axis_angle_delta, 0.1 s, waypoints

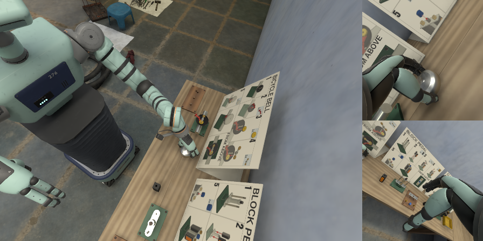R 458 -195 346, 0 0 -100, 100 0 0, 81, tips 13 -10 103, 18 89 104, 3 90 105. L 640 149 13, 1 0 -100, -100 9 -1, 54, tips 13 -4 104, 18 -71 105, 3 -70 105. Base. Camera 708 -102 751, -20 43 -88, 84 54 7

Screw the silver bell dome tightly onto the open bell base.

right position: 0.0 0.1 0.0; rotation: -0.42 -0.91 -0.02 0.1
left position: 0.0 0.0 0.0; rotation: 0.76 -0.17 0.63 0.6; gripper: 3.9; thumb: 0.0 -0.6 0.0; index: -0.1 0.4 0.0; middle: 0.0 0.1 0.0
base: 0.0 0.0 0.0
